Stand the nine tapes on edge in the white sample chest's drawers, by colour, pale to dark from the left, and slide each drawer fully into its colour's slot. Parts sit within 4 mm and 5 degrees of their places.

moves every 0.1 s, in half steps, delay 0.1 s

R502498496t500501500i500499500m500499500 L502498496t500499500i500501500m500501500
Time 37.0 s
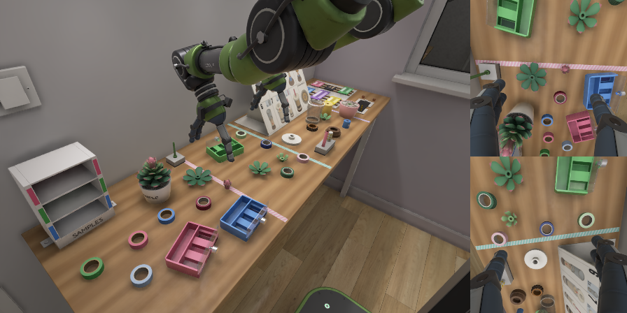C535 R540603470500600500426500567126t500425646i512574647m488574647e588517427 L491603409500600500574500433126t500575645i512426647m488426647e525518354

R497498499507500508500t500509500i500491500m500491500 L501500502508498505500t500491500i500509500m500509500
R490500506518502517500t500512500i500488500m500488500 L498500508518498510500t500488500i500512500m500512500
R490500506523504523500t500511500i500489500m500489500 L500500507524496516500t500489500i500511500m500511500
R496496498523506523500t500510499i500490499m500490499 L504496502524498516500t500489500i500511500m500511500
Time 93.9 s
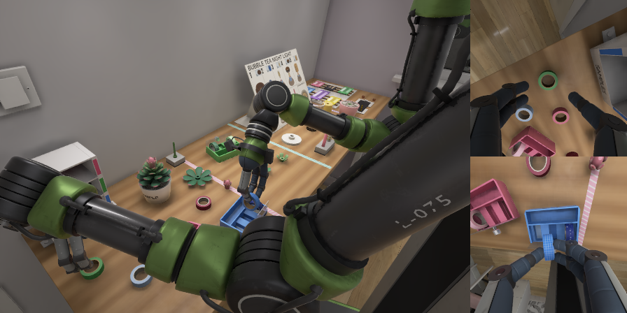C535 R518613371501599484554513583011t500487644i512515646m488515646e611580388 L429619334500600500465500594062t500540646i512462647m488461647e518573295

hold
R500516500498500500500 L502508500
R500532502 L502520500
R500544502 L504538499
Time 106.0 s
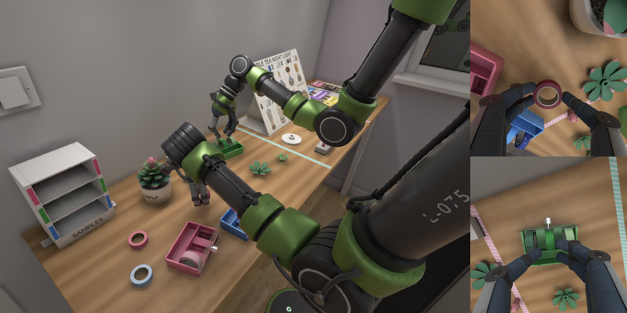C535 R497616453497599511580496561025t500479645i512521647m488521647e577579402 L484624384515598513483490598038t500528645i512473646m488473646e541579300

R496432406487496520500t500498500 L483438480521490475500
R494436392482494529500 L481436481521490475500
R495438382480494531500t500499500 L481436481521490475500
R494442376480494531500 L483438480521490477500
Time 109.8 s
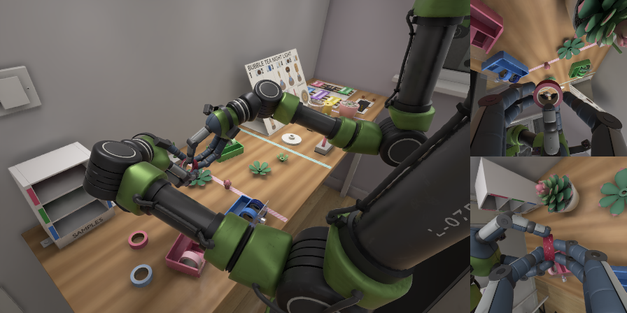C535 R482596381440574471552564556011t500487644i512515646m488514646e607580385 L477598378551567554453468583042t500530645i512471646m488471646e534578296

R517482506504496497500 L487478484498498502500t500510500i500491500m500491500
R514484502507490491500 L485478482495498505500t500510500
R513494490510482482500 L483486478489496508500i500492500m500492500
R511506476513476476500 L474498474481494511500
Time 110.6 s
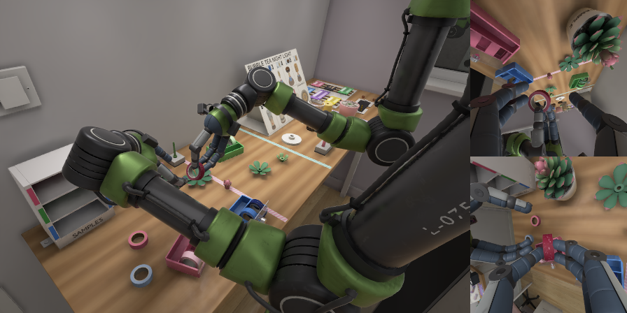C535 R487597374461587470550547572011t500486645i512514646m488514647e597581388 L468599370541580545451478584062t500541646i512461646m488461646e531577296

R513552421517468467500 L426570434462488520500
R511556426517468467500 L428574438462488520500
R509554436517468467500 L438570447462488520500
R507548448516468469500 L451560459466488519500
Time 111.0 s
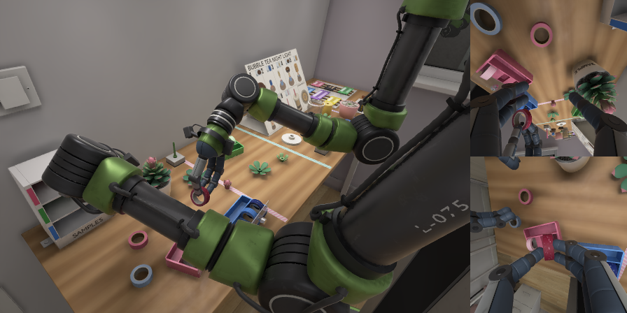C535 R489605363481595474544532584011t500486645i512514646m488514647e590581389 L456609360530590531447489584062t500541646i512461646m488461646e528576296

R505536465514474474500 L468544472472490516500
R503526479509480480500 L482528485478492513500
R502514490506486487500 L493514493485496508500
hold
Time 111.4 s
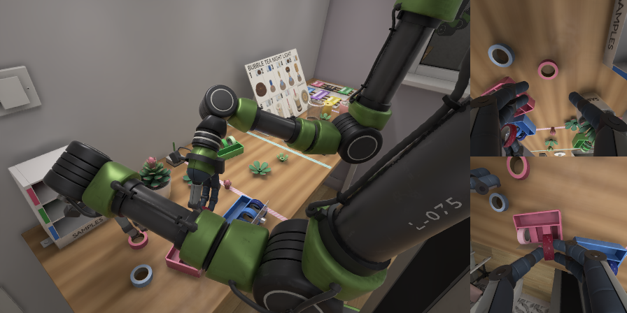C535 R490613356502598481533517593011t500486645i512514646m488514647e578580388 L449619354520597516442499582062t500541646i512461646m488461646e527576297

hold
R502500500
hold
hold
hold
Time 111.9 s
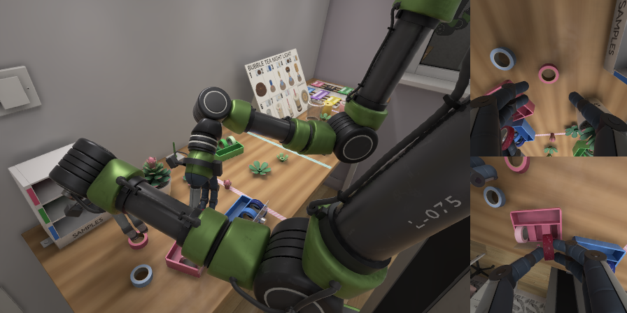C535 R490613356504598482531516594011t500486645i512514646m488514647e577580388 L449619353519597513442500582062t500541646i512461646m488461646e527576298

hold
R502500502
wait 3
R504516501498502500500i500493498m500491496 L502508500
R505534503 L502520498
R505546503496502501500 L502538498498498500500
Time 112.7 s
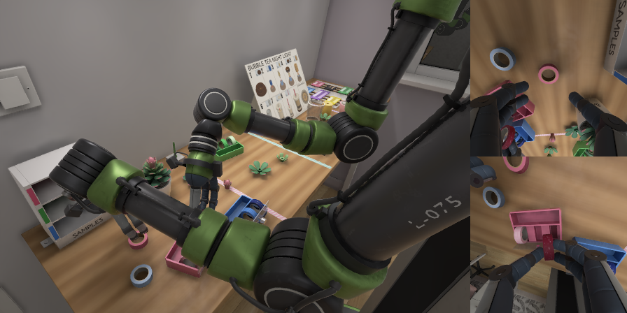C535 R490615356504598481532517593011t500486645i512514646m488514646e578580388 L449620353519597513442500582062t500541646i512461646m488461646e527576298

R503546504 L502550498
R503538504 L502554498
R505530507 L502550498
R505522509 L502540498
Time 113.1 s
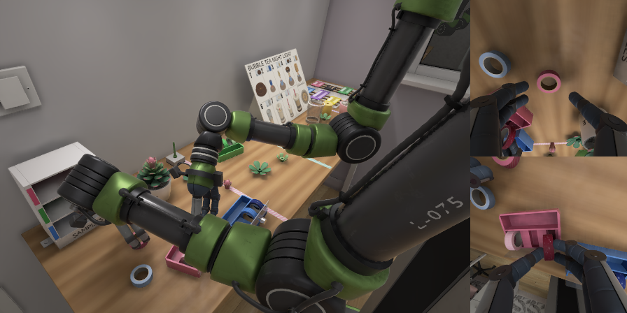C535 R490623357504598480532518593011t500486645i512514646m488514646e580580389 L448629353519597513441501581062t500541646i512461646m488461646e528576297

R505518509502500500500 L504532499t500496500i500504500m500504500
R502514500512500496500 L502524500t500488500i500512500m500512500
R499512490523500493500 L502520500t500488500
R496510484529500492500 L502512500t500497499i500502500m500502500
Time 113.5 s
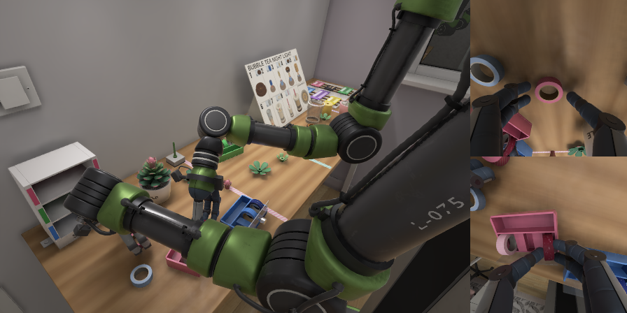C535 R491626358505598483532515593011t500486645i512514646m488514646e580581389 L449634353519597513441501581050t500534646i512467647m488467647e528576297

R495510482529500492500 Lt500493498i500505499m500505499
R498506488521500493500 Lt500498500i500501500m500501500
Lt500493499i500505499m500505499
R502498498504500499500 Lt500490498i500508499m500508499
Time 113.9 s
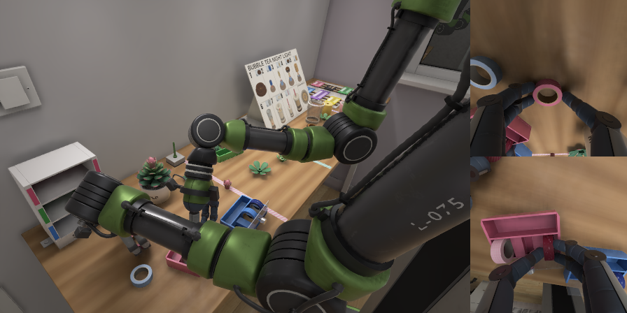C535 R490627356510599498533499594011t500486645i512514646m488514646e576580387 L449635353519597513441501581041t500529645i512471646m488471646e528576297

Lt500488497i500510498m500509498
Lm500509498
Lt500489497i500510498m500510498
Rt500505498i500496498m500495498 L502494500
R502500500t500499500i500499500m500499500 L502486500
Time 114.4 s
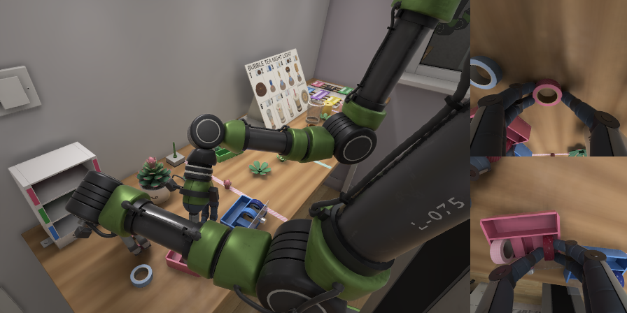C535 R490627356510600499533498594011t500486645i512514646m488514646e575580386 L449635353519597513441501581038t500527645i512472646m488472646e528576297

Rt500498500i500502500m500501500 L502480500504500499500
Rt500497500i500503500m500503500 L500476498508500497500
R502490500t500497500i500504500m500504500 L499474494513500494500
R502476500 L498470488519500491500
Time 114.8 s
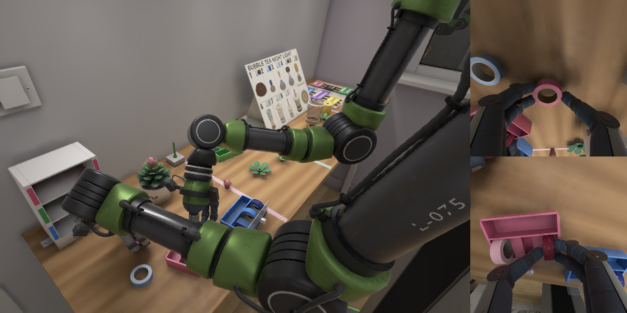C535 R490627356510600499533498594016t500483645i512516646m488516646e575580386 L449632353519597515441499581038t500527645i512472646m488472646e528576297

R500462500t500498500 L495462481525498488500
R500456500498500502500t500498500m500502500 L492454471528498486500
R498454498493502507500t500494500i500505500m500505500 L490444461530498483500
R491456495488506514500m500505500 L489440453532498483500
